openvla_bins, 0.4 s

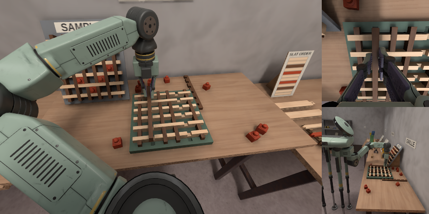R -52 -61 513, 0 69 73, 99 -7 7, 13. Base. Head -7 47. Camera 415, 0 -68 -73

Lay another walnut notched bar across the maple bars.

129 131 132 128 127 127 14 128 128 128 128 128
